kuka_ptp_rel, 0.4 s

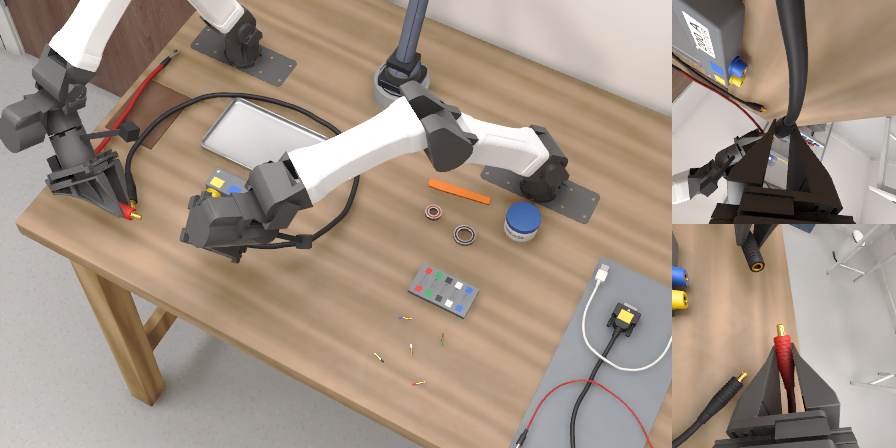R joints -14 24 104 33 46 70, 482 -256 81, 40 62 -68, 84 4 53, 20. L joints 36 50 50 49 54 -20, 453 -97 74, -2 -71 -70, 92 27 -30, 21. Camera 1058 450 1422, -46 -25 -85, -49 87 0

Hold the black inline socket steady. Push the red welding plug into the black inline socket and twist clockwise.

R: PTP_REL {A1 2.23, A2 -8.42, A3 21.51, A4 -38.32, A5 -8.60, A6 3.31}
R: GRIP(9.8)
L: PTP_REL {A1 -4.16, A2 0.55, A3 -2.87, A4 8.03, A5 -14.80, A6 6.78}
L: GRIP(10.8)
